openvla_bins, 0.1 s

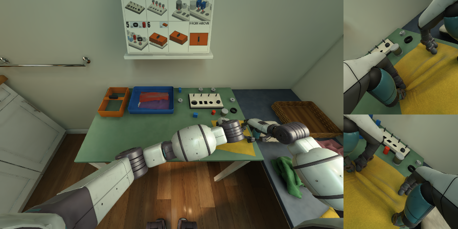R 460 123 757, 0 61 79, -11 -79 61, 60, tips 21 18 154, 29 91 155, 6 105 155. L 297 117 762, 1 61 79, -20 78 -59, 2, tips 20 -43 151, 27 -61 154, 6 -70 151. Base. Head 0 52. Camera 692, 0 -62 -79

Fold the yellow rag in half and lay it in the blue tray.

128 128 128 128 128 128 47 128 135 126 128 123 127 128 125 128 128 128 128 128 128 128 0 128 127 128 128 128 128 128 128 128 128 128 128 128 128
